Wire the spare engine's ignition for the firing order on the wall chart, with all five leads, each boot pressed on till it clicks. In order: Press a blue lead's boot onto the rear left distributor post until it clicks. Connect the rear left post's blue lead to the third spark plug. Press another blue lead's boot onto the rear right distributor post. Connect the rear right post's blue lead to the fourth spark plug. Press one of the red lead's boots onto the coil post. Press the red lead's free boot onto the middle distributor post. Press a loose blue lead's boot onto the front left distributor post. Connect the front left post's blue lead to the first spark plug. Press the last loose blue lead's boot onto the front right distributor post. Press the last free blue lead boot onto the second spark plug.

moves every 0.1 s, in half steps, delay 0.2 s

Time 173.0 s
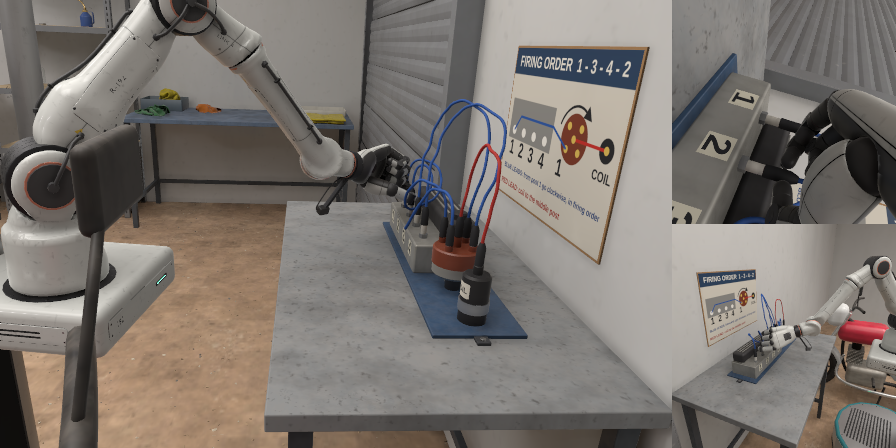C519 R555585553592538497506493600009t523544654i525587656m509563591r486561581l468559573e434485480

R495496498t501500500i500501500m499500507r500500503l501499505
R484490498t501498500i500502500m500500503r500500503l500500504
R467484498t500498500m500500502l500500502
R444472501r500500503l501500502
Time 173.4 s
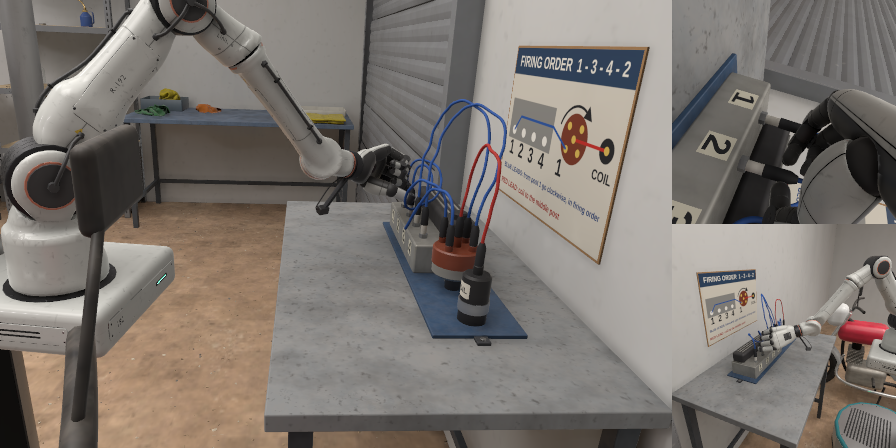C519 R554585553592538497506493600012t524543654i525590657m509561604r486559588l469557581e434485480

R425462502r500500503l501500502
R406452503r500499502l501499502
R393450506r500499502
R388454506
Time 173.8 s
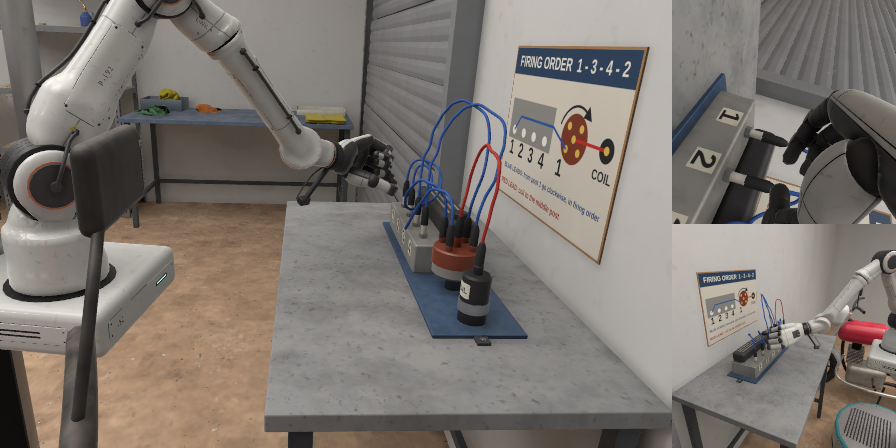C519 R541578553592538498505493600014t524541654i525592657m509561605r486558592l470557584e426479477

R393462506
R410472506
R429480505
R451486502
